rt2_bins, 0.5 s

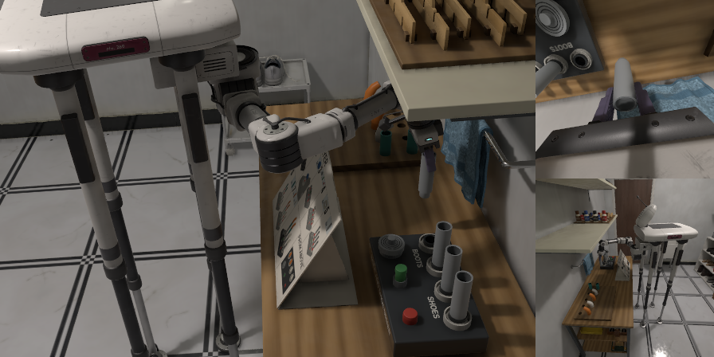R 665 -259 226, 23 -4 -97, 17 99 0, 34. Base. Camera 47 -1393 1091, 15 80 -58, 97 -23 -7

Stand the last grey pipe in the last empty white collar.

0 106 50 117 128 128 123 199 128 128 128
